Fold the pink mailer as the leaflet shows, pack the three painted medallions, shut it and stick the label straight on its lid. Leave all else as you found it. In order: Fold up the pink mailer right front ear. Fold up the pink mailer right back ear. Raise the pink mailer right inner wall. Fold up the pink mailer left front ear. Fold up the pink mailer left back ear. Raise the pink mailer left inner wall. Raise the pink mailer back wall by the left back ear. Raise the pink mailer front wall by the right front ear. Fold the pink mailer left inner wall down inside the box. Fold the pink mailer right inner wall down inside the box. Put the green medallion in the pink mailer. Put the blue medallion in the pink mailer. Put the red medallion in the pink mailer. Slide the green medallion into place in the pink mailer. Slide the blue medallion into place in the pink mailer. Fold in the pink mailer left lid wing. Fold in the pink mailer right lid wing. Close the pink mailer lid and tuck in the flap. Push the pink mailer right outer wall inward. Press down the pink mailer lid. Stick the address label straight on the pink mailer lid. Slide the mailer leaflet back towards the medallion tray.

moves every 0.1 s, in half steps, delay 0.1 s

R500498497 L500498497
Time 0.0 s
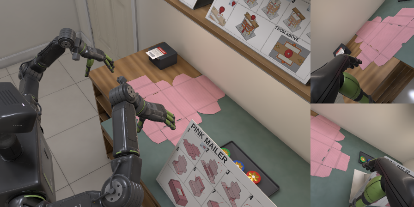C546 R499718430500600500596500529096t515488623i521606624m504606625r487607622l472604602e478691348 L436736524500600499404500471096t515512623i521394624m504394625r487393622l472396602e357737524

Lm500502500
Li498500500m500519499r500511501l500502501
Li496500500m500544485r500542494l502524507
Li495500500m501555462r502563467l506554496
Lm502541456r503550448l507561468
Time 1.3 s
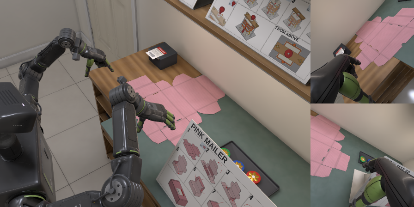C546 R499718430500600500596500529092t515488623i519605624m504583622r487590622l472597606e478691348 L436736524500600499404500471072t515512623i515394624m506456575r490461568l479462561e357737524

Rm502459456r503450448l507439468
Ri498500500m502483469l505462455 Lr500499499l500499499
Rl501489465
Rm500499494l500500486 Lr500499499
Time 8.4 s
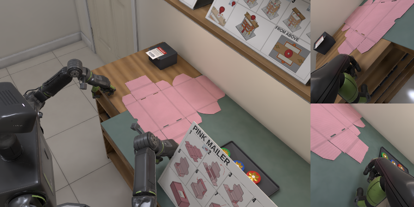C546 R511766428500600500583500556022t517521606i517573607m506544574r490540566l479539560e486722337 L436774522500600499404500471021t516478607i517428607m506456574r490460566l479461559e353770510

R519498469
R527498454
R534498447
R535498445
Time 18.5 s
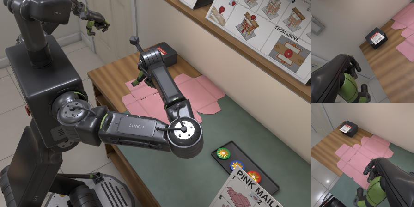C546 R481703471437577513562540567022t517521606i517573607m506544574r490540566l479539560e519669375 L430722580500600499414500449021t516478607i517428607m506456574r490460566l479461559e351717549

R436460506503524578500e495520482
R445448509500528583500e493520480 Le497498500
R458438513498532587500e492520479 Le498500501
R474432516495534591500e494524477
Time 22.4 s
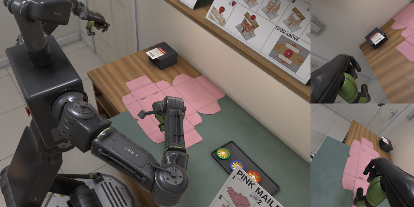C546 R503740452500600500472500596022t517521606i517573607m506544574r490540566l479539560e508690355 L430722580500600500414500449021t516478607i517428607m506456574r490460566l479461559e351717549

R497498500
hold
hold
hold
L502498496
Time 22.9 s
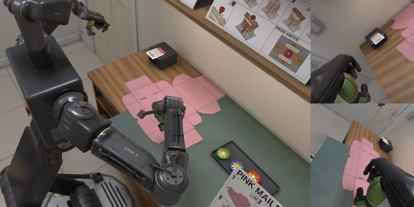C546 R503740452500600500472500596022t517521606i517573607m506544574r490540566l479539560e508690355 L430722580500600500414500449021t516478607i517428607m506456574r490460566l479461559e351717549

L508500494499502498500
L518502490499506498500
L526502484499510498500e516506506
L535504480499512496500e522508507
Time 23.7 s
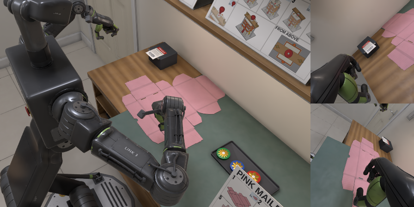C546 R503740452500600500472500596022t517521606i517573607m506544574r490540566l479539560e508690355 L444725572504600496407503464021t516478607i517428607m506456574r490460566l479461559e359719552

L564506452497522492500
L567504446497524492500
L569504442498526494500e544498518
L567502436498528494500e543492519
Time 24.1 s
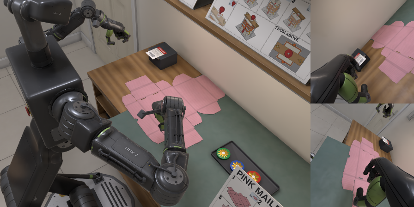C546 R503740452500600500472500596022t517521606i517573607m506544574r490540566l479539560e508690355 L459727560508599493402506481021t516478607i517428607m506456574r490460566l479461559e368719556

L563502434498528494500e544490518
L561504430498528494500e546490517
L556506429501528494500e546486517
L550506428502528496500e544482518
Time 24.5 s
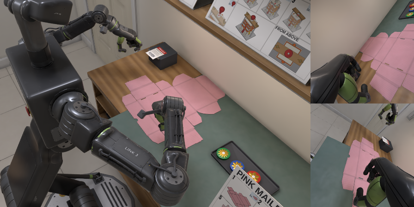C546 R503741452500600500472500596022t517521606i517573607m506544574r490540566l479539560e508690355 L473728546509599490400510502021t516478607i517428607m506456574r490460566l479461559e378716560

L546506429500528497500e544478518
L538508432502526499500e543476516
L531510437504524499500e540470516
L525512441504522499500e536470514
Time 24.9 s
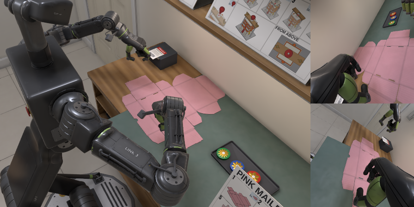C546 R503740452500600500472500596022t517521606i517573607m506544574r490540566l479539560e508690355 L482730531508599491403510522021t516478607i517428607m506456574r490460566l479461559e387711563

L518514449504522502500e534472513
L512518455504520502500e530472511
L510518461506516501500e527470510
L505516469507514503500e524468510
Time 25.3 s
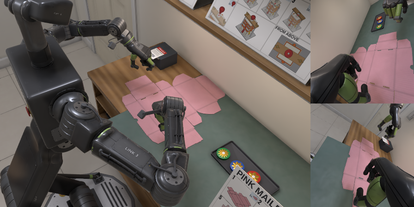C546 R503740452500600500472500596022t517521606i517573607m506544574r490540566l479539560e508690355 L485734521505600494407507537021t516478607i517428607m506456574r490460566l479461559e394704566

L502516474505514504500e525470507
L501514480505512504500e519474506
L499514484505508504500e516478506
L498512490504508502500e512482504
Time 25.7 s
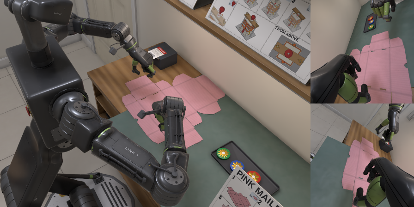C546 R503740452500600500472500596022t517521606i517573607m506544574r490540566l479539560e508690355 L486738516501600498411502545021t516478607i517428607m506456574r490460566l479461559e399698567

L497510492504506502500e510484503
L497506495503504500500e507486503
L497504495501502502500e502492503
L496502498e503496500
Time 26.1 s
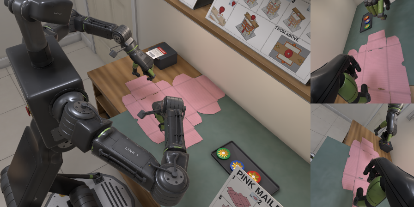C546 R503741452500600500472500596022t517521606i517573607m506544574r490540566l479539560e508690355 L485740515500600500412500548021t516478607i517428607m506456574r490460566l479461559e400695568

hold
hold
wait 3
L496498501
hold
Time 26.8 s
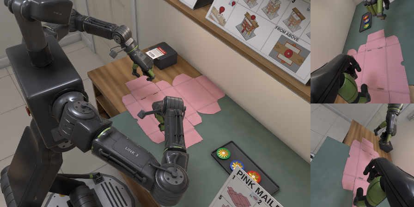C546 R503740452500600500472500596022t517521606i517573607m506544574r490540566l479539560e508690355 L485740515500600500412500548021t516478607i517428607m506456574r490460566l479461559e400695568

hold
L498498501
E488508
E462526
E429547
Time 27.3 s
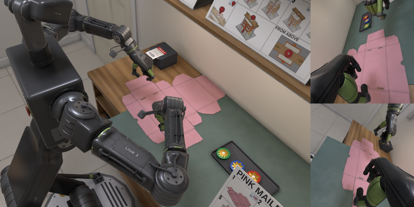C546 R503740452500600500472500596022t517521606i517573607m506544574r490540566l479539560e508690355 L485740516500600500412500548021t516478607i517428607m506456574r490460566l479461559e400695568

E405563
E398568
E413558
E444538
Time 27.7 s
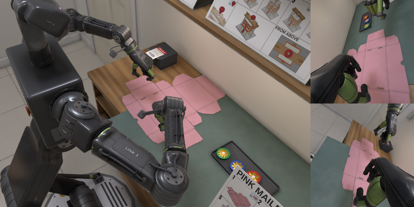C546 R503740452500600500472500596022t517521606i517573607m506544574r490540566l479539560e508690355 L485740516500600500412500548021t516478607i517428607m506456574r490460566l479461559e400695568

hold
hold
hold
hold
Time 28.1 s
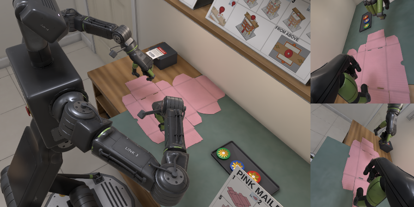C546 R503740452500600500472500596022t517521606i517573607m506544574r490540566l479539560e508690355 L485740516500600500412500548021t516478607i517428607m506456574r490460566l479461559e400695568

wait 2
R502528505506492502500 L515526496
R504558511511482505500 L534554493
R506570511511478505500 L541568492
R508568512511476505500 L542566494
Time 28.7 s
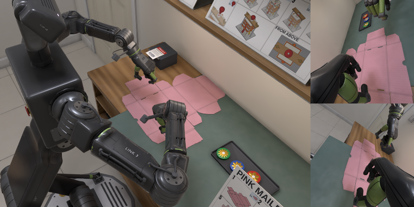C546 R503749454497600504464495593022t517521606i517573607m506544574r490540566l479539560e508695357 L489748515499600500412500548021t516478607i517428607m506456574r490460566l479461559e405700565

R505570513511476505500 L540564493
R503564512512480503500 L536558492
R501538507508488501500 L522536494
hold
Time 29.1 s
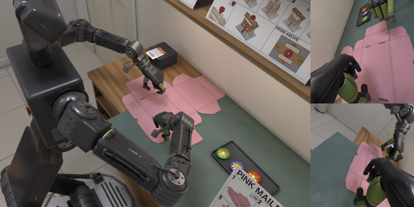C546 R505763456493599511450486586022t517521606i517573607m506544574r490540566l479539560e508702361 L498762513499600500412500548021t516478607i517428607m506456574r490460566l479461559e411706561

R498498499
hold
R498504499 L497504501
R502536501 L496538498
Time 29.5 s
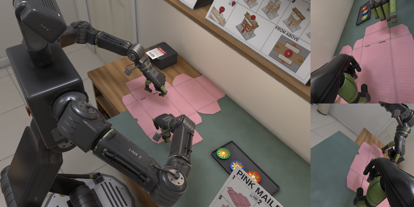C546 R505764456493599512449486585022t517521606i517573607m506544574r490540566l479539560e508703361 L498762513500600500412500548021t516478607i517428607m506456574r490460566l479461559e411707561

R503566503 L495570496
R501562503 L495566496
R497538501 L498544499e503514493
R496516498 L498530499
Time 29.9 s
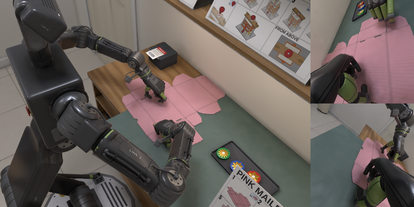C546 R506775457492599512449486585022t517521605i517573607m506544574r490540566l479539560e507708364 L498775513500600500412500548021t516478607i517428607m506456574r490460566l479461559e411712558

Rt499500501 L498524499
Rt500499502 L496524500
R497510501
Li499498502
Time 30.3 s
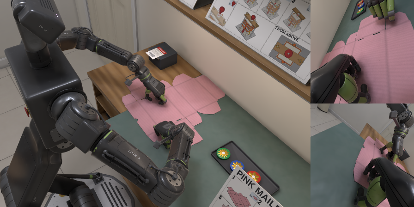C546 R506775457494599512449487585021t516522605i517573607m506544574r490540566l479539560e507708364 L498776512501600500412501548021t516478605i517428606m506456574r490460566l479461559e411712558

Rt501499503 Lt500501502i499498503
R497510503
R494508508
R489508515 Li499497503
R485508520501498503500t500499503 Li499497504
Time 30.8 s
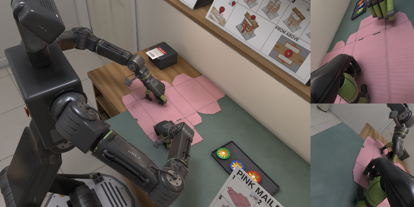C546 R505775458494599512449487585023t517521606i517573607m506544574r490540566l479539560e507708365 L498776512501600500412501548021t516479605i517429606m506456574r490460566l479461559e412712558

R485504520 Lt501501503
R490496513 Li499496504
R492486509
R491470511t501503500 Lt501500502i499495504
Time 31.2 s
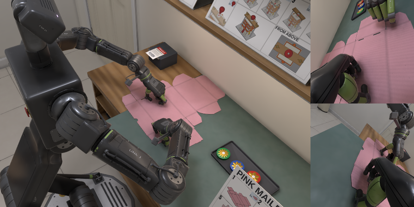C546 R504774460494599511449487585026t516517609i517573607m506544574r490540566l479539560e508709366 L498776512501600500412501548021t517479606i517430607m506456574r490460566l479461559e412712558

R488456517t501505499 Li499494504
R482452527t501507497
R475454537t501509496e516486522 Li498493504
R467464551t501511496
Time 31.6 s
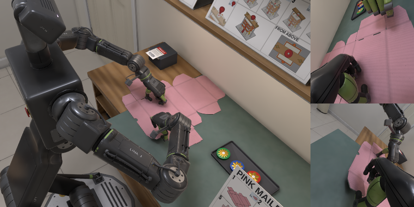C546 R502764463494599511449487585028t517515608i517573607m506544574r490540566l479539560e510705367 L498776512501600500412501548021t516479606i517430607m506456574r490460566l479461559e411712558

R460482563t501511496 Lt501500502i498492504
R455508568t501511497
R460532563t501507499 Li498492504
R466544553t501499501 Li498492504
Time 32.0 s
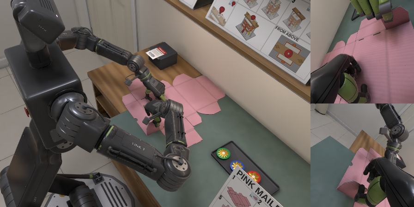C546 R494764476493599511449487585016t518527604i517573607m506544574r490540566l479539560e512709378 L498776512501600499412502548021t516478606i517429607m506456574r490460566l479461559e411712558

R471540546t500499501 Li498491505
R479542532t499497501
R486540522t499497502 L494524499501500503500
R495526511t499496502 Li498490505
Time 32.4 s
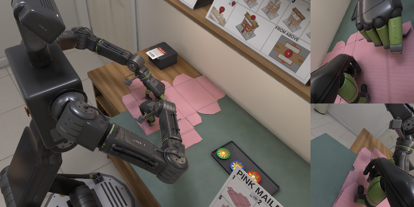C546 R489773484493599512449487585018t517525605i517573607m506544574r490540566l479539560e511715386 L498776512501600500412502548021t516478606i517429607m506456574r490460566l479461559e411712558

R502504501
R513474480t499496502 L496524500
R528444455t499496503
R540438437e509452434 Li498489505
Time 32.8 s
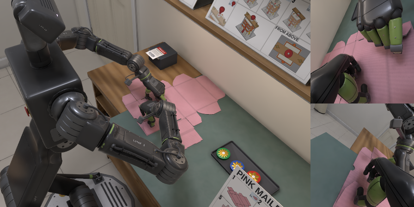C546 R491767480493599512449487585022t517521607i517573607m506544574r490540566l479539560e512712382 L498776513501600499412502548021t516478606i517429607m506456574r490460566l479461559e411712558

R552454431t500499500
R573466462t500500499 Lt502502503
R594476499500502500500 Li498488505
R603498519502506496500
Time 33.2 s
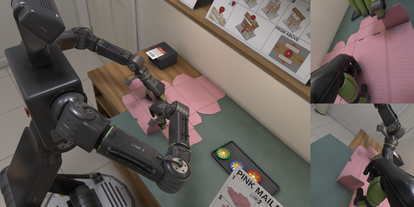C546 R506759472494599513449486585023t516521607i517573607m506544574r490540566l479539560e513705374 L498776512502600500412502548021t516478606i517429607m506456574r490460566l479461559e411712558

R603520519502510494500
R603532514504514491500
R600532515505516489500e503508528 Li497488505
R593530521506522485500e504506526 Lt501502502
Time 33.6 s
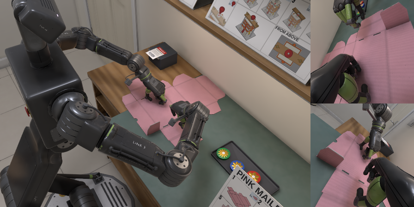C546 R529765475500599516457486589023t516521607i517573607m506544574r490540566l479539560e514707381 L498776513501600500412502548021t517479607i517428607m506456574r490460566l479461559e411712558

R584526528506528481500
R575528528507530479500
R567530527506530481500
R542536518504520486500
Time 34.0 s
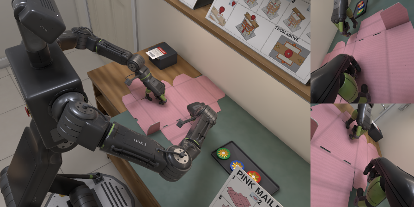C546 R546771481517597518475486596023t516521607i517573607m506544574r490540566l479539560e514710386 L498776512502600499413502548022t517479607i517428607m506456574r490460566l479461559e411712558

R516538509 Li497487505
R504524502
hold
R498510499t500500501
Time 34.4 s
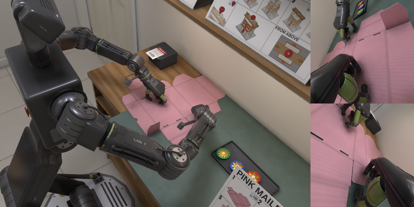C546 R549775482520596518477487596022t517521605i517573607m506544574r490540566l479539560e513712388 L498776513502600499412502548021t517478607i517428607m506456574r490460566l479461559e411712558

hold
R497508501502500501500
R492508508t500499502
R487506514
R483506519500500500500
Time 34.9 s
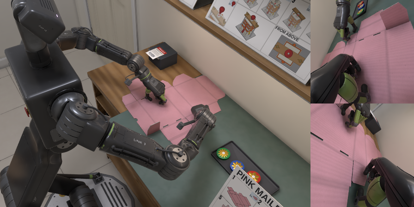C546 R548775483521596518478486597022t515521606i517573607m506544574r490540566l479539560e513712388 L498776512502600499412502548022t517479607i517428607m506456574r490460566l479461559e411712558

R484504517t501499502
R487494510
R490484509t503501501
R491468511e508480497
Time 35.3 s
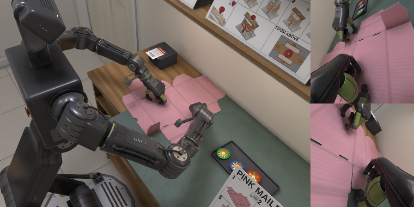C546 R546773485521596518478487597025t515518609i517573607m506544574r490540566l479539560e513711388 L498776512502600499412502548022t517479607i517428607m506456574r490460566l479461559e411712558

R488456519t504503498
R479452528t504505498
R473454538t504506497
R464468552501500503500t504507497 Lt501501501
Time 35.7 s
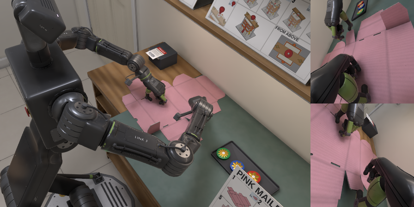C546 R545765487522596518478487597026t515517608i517573607m506544574r490540566l479539560e515707388 L499776512502600500412502548022t517479607i517427608m506456574r490460566l479461559e411712558

R458486562t504507498
R454510565t504506499
R458534560t504504500 Lt501501501
R465546550t503498501
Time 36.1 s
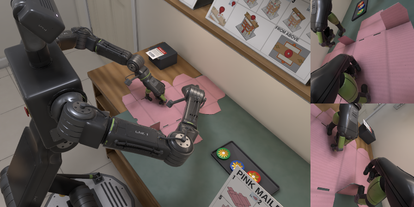C546 R537763501521596517478487597018t519525605i517573607m506544574r490540566l479539560e516707399 L498776512502600499412502548022t517479606i516427607m506456574r490460566l479461559e411712558

R469540546e490518544
R477542533t500498501
R486542522t499498501
R493528510t498498501
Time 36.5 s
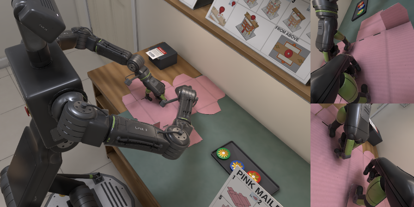C546 R532772509521596518478487597020t519524605i517573607m506544574r490540566l479539560e513712407 L498776512502600499413503548022t517479606i516427607m506456574r490460566l479461559e411712558

R501504498t498498502
R513476480t499498502
R530444456t499497502 Lt501501502i498489505
R541436437
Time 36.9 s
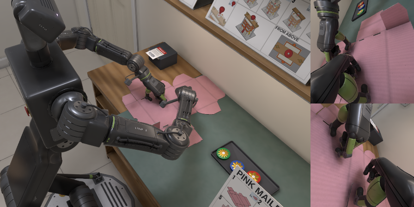C546 R534767505521596518479487597022t517522607i517573607m506544574r490540566l479539560e515709402 L498776512502600499413503548022t517479606i516427607m506456574r490460566l479461559e411712558

R541452422502498501500
R521464417499490506500t500500499
R497472416496482514500
R491492415494478515500
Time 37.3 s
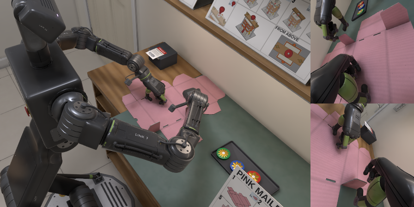C546 R539759490517597519474486596022t517521607i517573607m506544574r490540566l479539560e516705390 L498776512502600499412502548022t517479606i517427608m506456574r490460566l479461559e411712558

R494516413494480513500
R496530413494482513500e489502454
R498534414494482513500 Li498490505
R497534416494480513500
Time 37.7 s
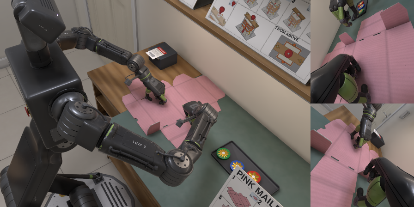C546 R536763469504599516460486591022t517521606i517573607m506544574r490540566l479539560e513705376 L498776512502600499412502548022t517479606i517427608m506456574r490460566l479461559e411712558

R498536419494480513500
R500538426493484510500
R498540438494488508500
R500538465498492506500
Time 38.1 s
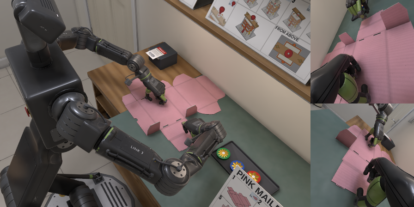C546 R536770454495599513451486586022t517521606i517573607m506544574r490540566l479539560e511707371 L498776512502600499412502548022t517479607i517427608m506456574r490460566l479461559e411712558

R500532489
R499518502
R499508502 Lt501500501
Rt500500501
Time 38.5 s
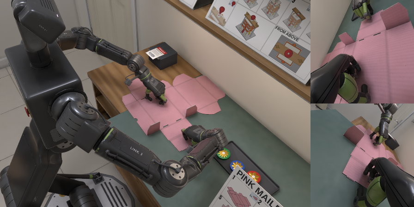C546 R536775451493599513450486585022t517521605i517573607m506544574r490540566l479539560e510709371 L498776512502600499412502548022t517479607i517427608m506456574r490460566l479461559e411712558

Rt500500502
hold
R495506511499500502500
R490506518
R486506522 Li498490505
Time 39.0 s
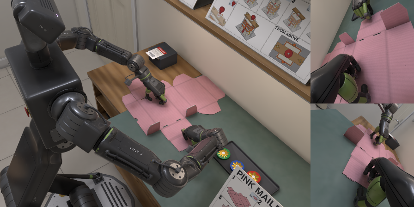C546 R535775452493599512450486585022t517521606i517573607m506544574r490540566l479539560e510709372 L498776512502600499412502548022t517479606i517427608m506456574r490460566l479461559e411712558

R486504522e504498511
R491494516t500500502
R493482512
R491464516
